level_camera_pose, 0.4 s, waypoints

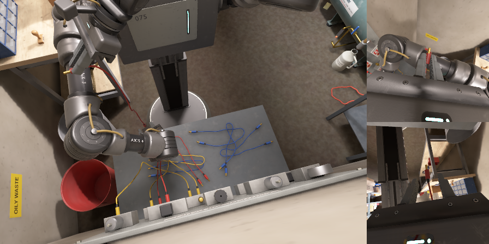R -200 880 285, -41 66 63, -84 0 -55, 45. L -256 398 278, -70 61 -37, -47 0 88, 10. Base. Camera 1078, -4 94 33, 100 4 0
R450720321459566563416500445045 L436600319430561463453500588010 B500500500

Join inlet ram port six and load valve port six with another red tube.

R447724325459566563416500445045 L436600320430562463453500588000
